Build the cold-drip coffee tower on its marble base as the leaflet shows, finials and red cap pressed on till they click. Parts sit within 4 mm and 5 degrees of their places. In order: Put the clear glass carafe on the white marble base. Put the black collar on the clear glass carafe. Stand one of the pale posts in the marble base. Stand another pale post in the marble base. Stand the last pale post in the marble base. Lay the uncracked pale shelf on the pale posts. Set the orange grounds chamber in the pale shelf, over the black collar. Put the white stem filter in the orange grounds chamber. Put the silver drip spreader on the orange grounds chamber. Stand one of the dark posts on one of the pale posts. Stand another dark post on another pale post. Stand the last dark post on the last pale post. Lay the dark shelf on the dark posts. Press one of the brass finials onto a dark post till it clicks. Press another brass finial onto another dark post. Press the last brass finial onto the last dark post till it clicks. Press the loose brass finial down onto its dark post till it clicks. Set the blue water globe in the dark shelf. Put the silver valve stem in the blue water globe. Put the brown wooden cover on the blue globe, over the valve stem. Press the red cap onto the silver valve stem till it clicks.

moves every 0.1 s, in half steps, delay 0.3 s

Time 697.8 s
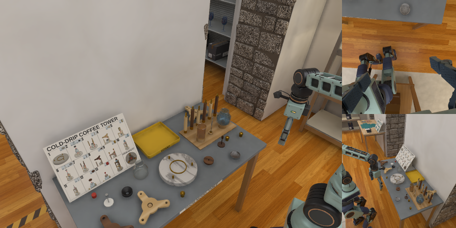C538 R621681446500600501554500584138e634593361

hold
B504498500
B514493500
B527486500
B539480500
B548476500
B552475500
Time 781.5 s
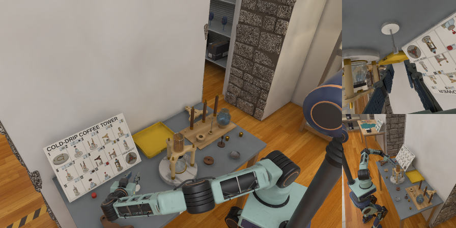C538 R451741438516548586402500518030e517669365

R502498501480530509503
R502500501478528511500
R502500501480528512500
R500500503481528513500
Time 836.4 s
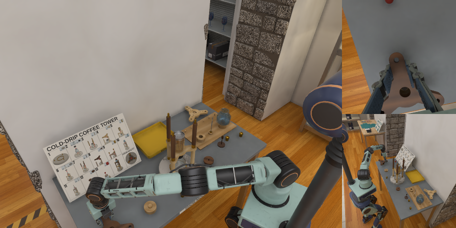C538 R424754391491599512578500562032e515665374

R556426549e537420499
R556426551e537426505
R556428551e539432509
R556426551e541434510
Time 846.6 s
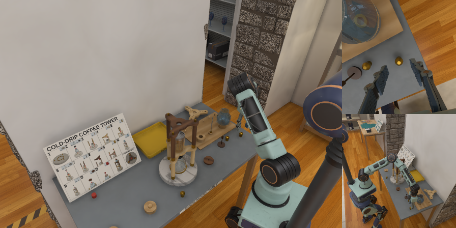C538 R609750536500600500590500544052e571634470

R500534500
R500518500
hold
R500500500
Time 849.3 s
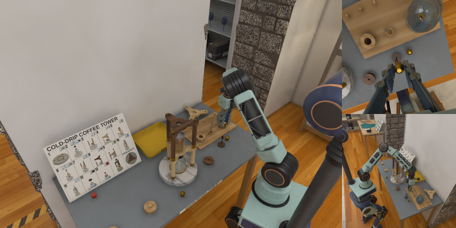C538 R573725521500600501585500553024e557616443

R426436467499494502500
R426434464497494500500
R424434463498494499500e495488459
R427436466500494500500e494490464
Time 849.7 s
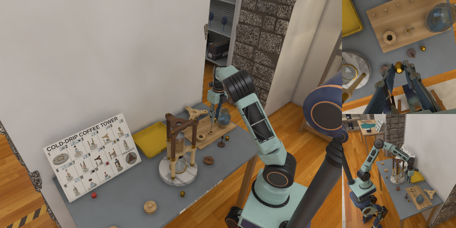C538 R556711513500600501583499556024e556610430

R427434466499494502500
R427434466499494502500
R423432465499494502500
R424436463500494500500
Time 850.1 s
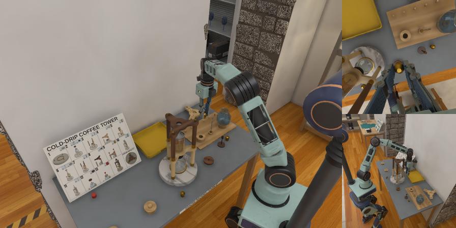C538 R540696506500600501580499560024e556607421

R423438465498494499500
R421442463497492500500
R417446462499492502500
R417454462500494500500e471518494
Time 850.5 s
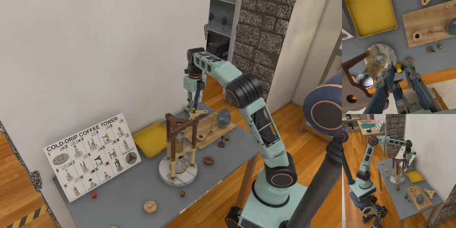C538 R524681498500600501577499563024e556605416

R418466461500496500500e466524498
R427482469499496502500e470522501
R447494477
R472500490
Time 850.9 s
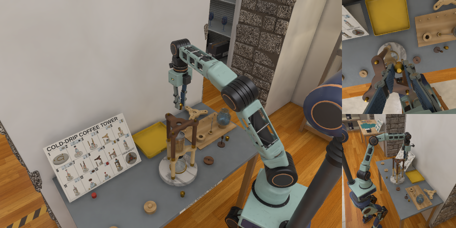C538 R506669489501600500574499567024e551608415

R490502497
hold
hold
R500512500
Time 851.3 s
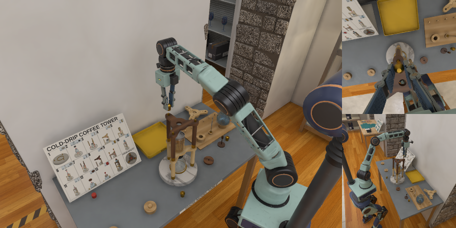C538 R494667484500600500573500569024e546612415

R500524500
R500526500
R500520500
R500516500
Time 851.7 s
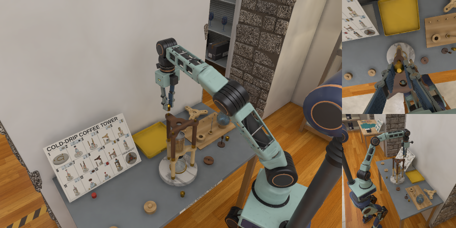C538 R494668484500600500573500569024e546612415

R500514500
R500514500
R500514500
R500510500
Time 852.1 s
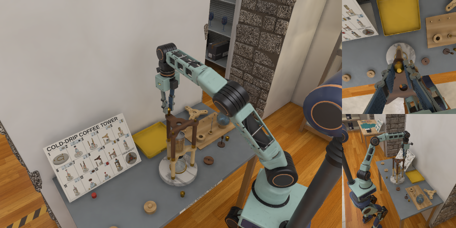C538 R494673484500600500573500569024e546612414

hold
hold
R500514500
R500520500
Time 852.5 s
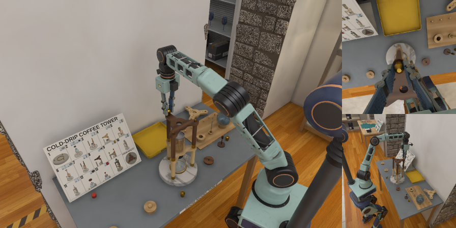C538 R494675484500600500573500569024e546612413

R500526500
R499530502
R499528502
hold
R500508500
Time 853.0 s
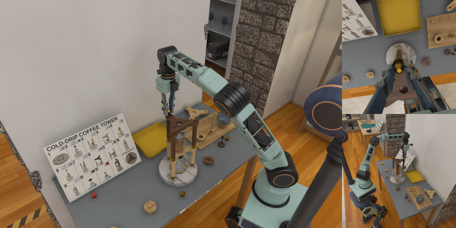C538 R494675484499600500573500569024e546612413

R500498500
R500490500
R502482501
R502484501
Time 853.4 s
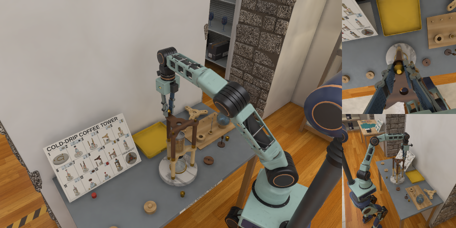C538 R494677484499600500573500569023e546612413

hold
hold
R500504500
R500508500
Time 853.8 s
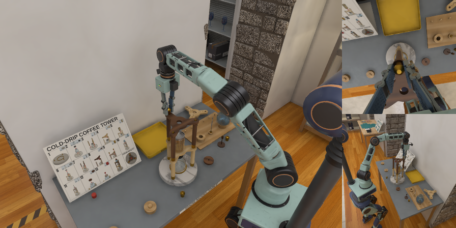C538 R494674484500600500573500569023e546612414

hold
hold
hold
R500500500500500500513
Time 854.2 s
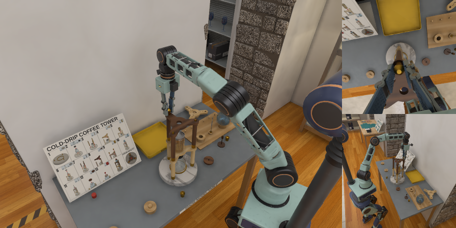C538 R494675484500600500573500569023e546612414

hold
hold
hold
R500500500
hold
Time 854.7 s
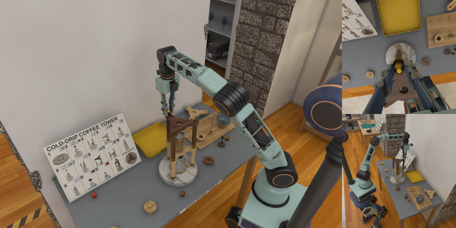C538 R494675484500600500573500569032e546612413

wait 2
R500468500
R507440504500500500503
R542442519500506500500e516490508
R576466534500510500504
R591500541500512500500
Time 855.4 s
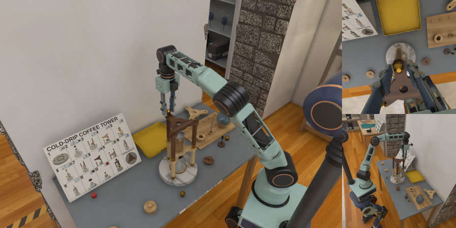C538 R494673484500600500573500569037e546612414

R591530541500512500503
R582552539500514500500
R578564538501518498503
R573570537501518498500e501502508
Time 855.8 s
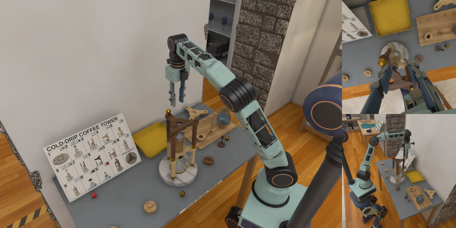C538 R508665490500600500577500564041e552608415

R569572536500516497503
R567574535501516498500
R566576533500516500500
R569578533500514500500
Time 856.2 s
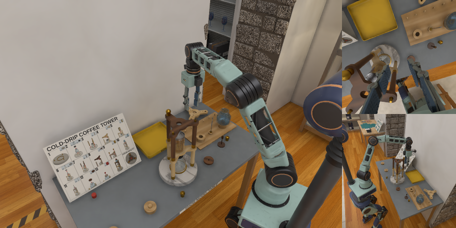C538 R525679499499600500584501554047e555606416

R566576533501514498504
R569578533503514500500
R567576532503514500500e487522538
R567576532500514500500
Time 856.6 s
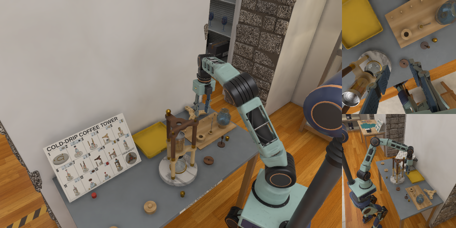C538 R539695506500600499590501544050e554608422

R567578532500516500503
R570578532501516498500
R568574530503514500500
R567576529503514500500
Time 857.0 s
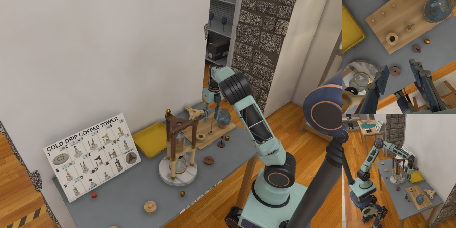C538 R554712513500600499594500534054e552613431

R568576530501516498500e503540559
R567574529500514500500e506544562
R565572528502512501500
R553558523503512500500
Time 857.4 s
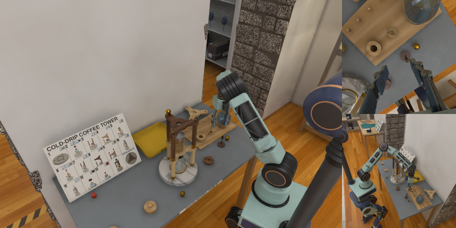C538 R569730520500600500597500523057e553620444

R538542516501510498500
R519520508
R506506502
hold
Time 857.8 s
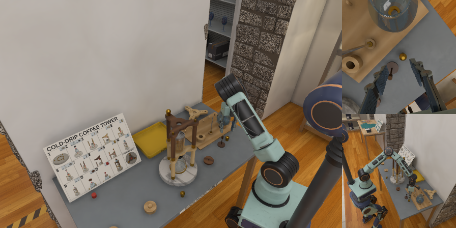C538 R583745526500600500599500513057e555629457

hold
hold
hold
R500516500500500500490
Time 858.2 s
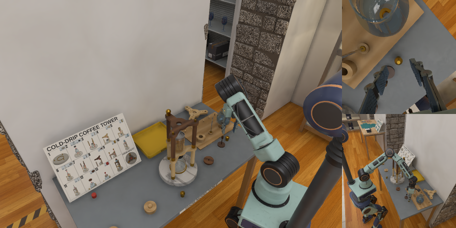C538 R585748527500600500599500511057e556631459

R500534500
R500546500
R501548498
R501542498
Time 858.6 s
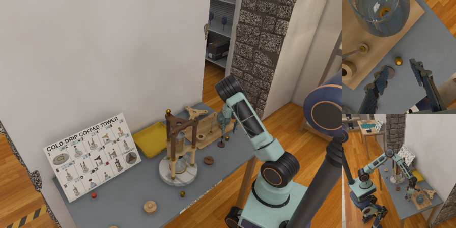C538 R585750527500600500599500511057e556631460

R500532500e497518510
R500518500e495512506
Re497504500
hold
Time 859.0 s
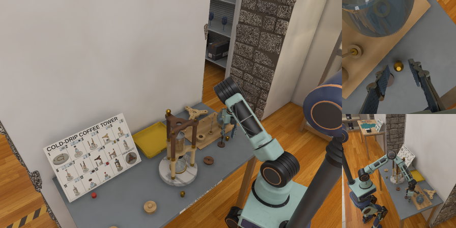C538 R585760527500600499599500511047e556636464

R500500500500500500467
hold
R500500500
hold
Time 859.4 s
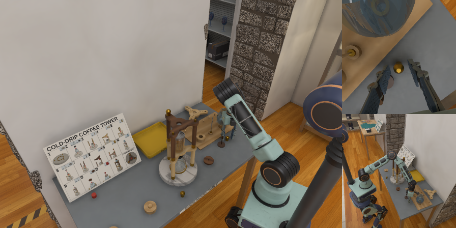C538 R585761527500600500599500511046e555638464

hold
hold
hold
hold
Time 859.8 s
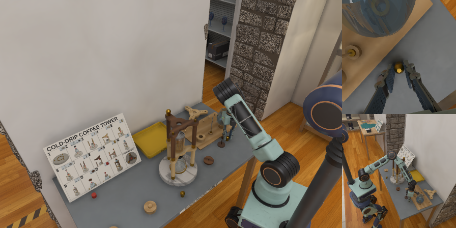C538 R585761527500600500599500511024e555638464

R500478500
R497452497500498500500
R487426494
R476412488500496500500
R463406482500492500500e489450444
R454410477500488500500e486456442
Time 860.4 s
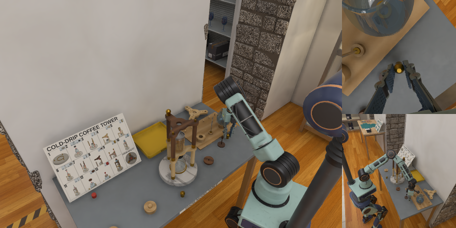C538 R585754527500600500599500512024e556635462

R445410475498486499500
R443416471497486500500
R439418470497486500500
R434420467497486500500
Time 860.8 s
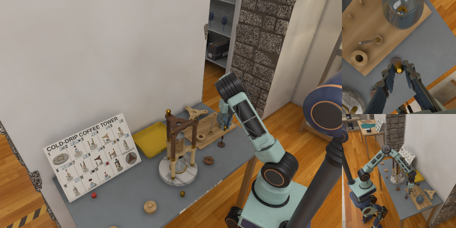C538 R576734523500600501598500519024e554624450

R434422467498488499500
R434422464500488500500e502470442
R437424461499488502500e505472444
R436426458499488502500
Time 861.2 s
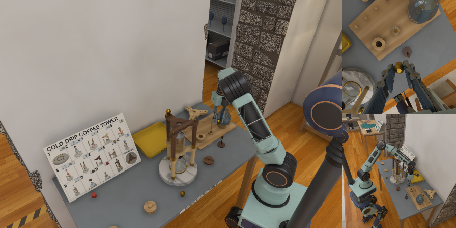C538 R563716516500600500596500529024e554614437

R439428455498486499500
R439428452498486499500
R440430448497488500500
R441428446499488502500
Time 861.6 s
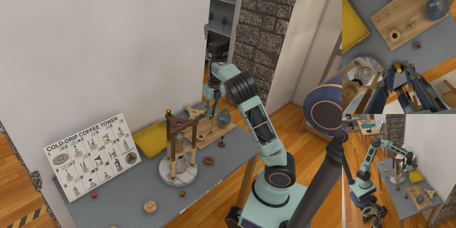C538 R549700507500600501593500537024e555608424

R443432443500486500500
R440432440498486499500e518488463
R441440436497488500500e514492467
R441446433497488500500
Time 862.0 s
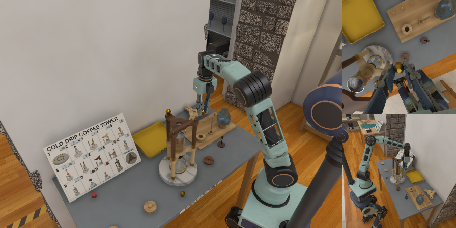C538 R536684496500600501589500546024e561602413

R438450428500486500500
R436460424500484500500
R436472421497484500500
R435482418497486500500
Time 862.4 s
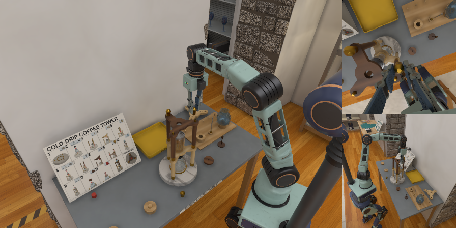C538 R523671481500600500584499555024e566600405

R435494418499488502500e496500473
R440504419500488500500
R453510435500490500500
R464512452499492502500
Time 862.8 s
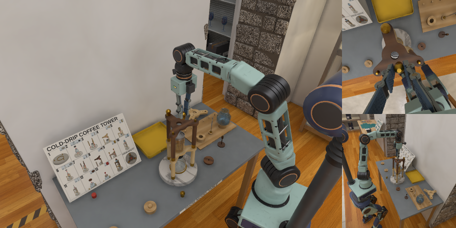C538 R509665464500600500577500564024e569598400

R483506476
R495502491
hold
hold
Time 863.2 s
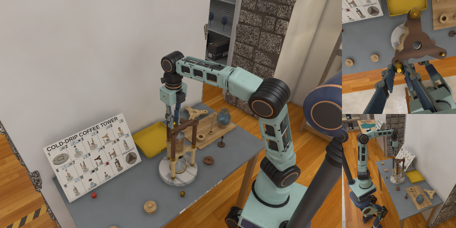C538 R499667451500600500573500569024e567599395

R498512499
R498522499
R498524499
R500518500
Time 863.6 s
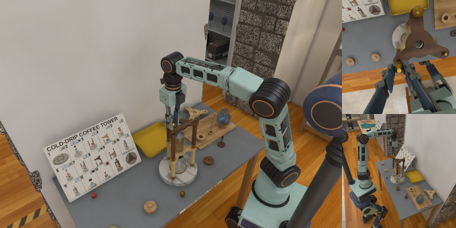C538 R499668451500600500573500569024e568598395

R500516500
R500514500
R500514500
R500514500
